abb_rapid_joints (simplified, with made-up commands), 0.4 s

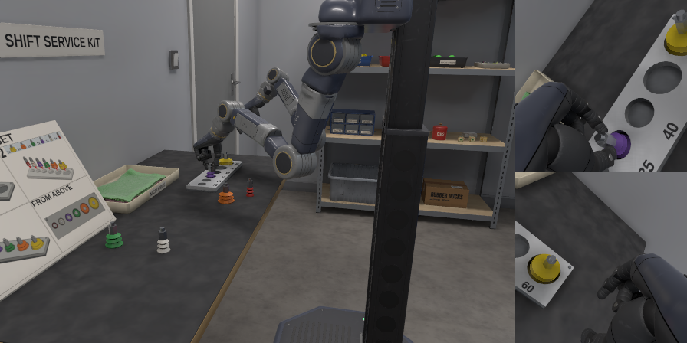R joints -15 21 55 114 10 -100 -44, 429 -332 132, 0 1 -100, 100 9 0, 25, tips 15 19 124, 16 74 125, 6 44 74, -10 40 66, -21 39 60. L joints -26 23 -10 83 -2 -69 10, 495 -66 52, 0 0 -100, -89 45 0, 6, tips 15 -32 124, 16 -62 125, 7 -45 62, -10 -43 56, -22 -41 51. Torso joints 620. Base. Camera 34 1250 448, 21 -94 -28, -98 -22 1
T_ROB_R: MoveAbsJ [-14.9,20.8,55.3,113.8,9.8,-99.6,-43.5], v10, fine, tool0;
T_ROB_R: g_MoveTo 24.5;
T_ROB_R: Set_thumb [15.3,19.2,123.8];
T_ROB_R: Set_index [15.6,74.0,125.1];
T_ROB_R: Set_middle [6.2,43.5,74.2];
T_ROB_R: Set_ring [-9.9,40.3,66.0];
T_ROB_R: Set_little [-21.2,39.3,59.7];
T_ROB_L: MoveAbsJ [-26.3,23.1,-9.8,83.4,-2.2,-69.3,9.8], v10, fine, tool0;
T_ROB_L: g_MoveTo 6.5;
T_ROB_L: Set_thumb [15.3,-32.4,123.8];
T_ROB_L: Set_index [15.5,-62.5,124.8];
T_ROB_L: Set_middle [6.8,-45.3,62.2];
T_ROB_L: Set_ring [-10.0,-43.4,55.8];
T_ROB_L: Set_little [-21.7,-41.4,51.1];
Set_torso [619.8];
Set_base [0.0,0.0,0.0];

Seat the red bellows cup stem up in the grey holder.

T_ROB_R: MoveAbsJ [-25.5,10.8,54.3,120.1,14.0,-96.3,-34.2], v150, fine, tool0;
T_ROB_R: g_MoveTo 24.8;
T_ROB_R: Set_thumb [15.4,19.0,123.8];
T_ROB_R: Set_index [15.6,73.2,125.0];
T_ROB_R: Set_middle [6.1,43.6,74.3];
T_ROB_R: Set_ring [-9.9,40.3,65.7];
T_ROB_R: Set_little [-21.7,39.4,59.3];
T_ROB_L: MoveAbsJ [-25.4,24.9,-9.2,89.7,-1.7,-77.3,8.9], v150, fine, tool0;
T_ROB_L: g_MoveTo 24.2;
T_ROB_L: Set_thumb [15.2,-20.0,123.7];
T_ROB_L: Set_index [15.5,-74.0,124.8];
T_ROB_L: Set_middle [6.8,-44.6,68.8];
T_ROB_L: Set_ring [-10.0,-41.6,60.7];
T_ROB_L: Set_little [-21.7,-39.8,55.9];
Set_base [0.2,0.1,0.0];
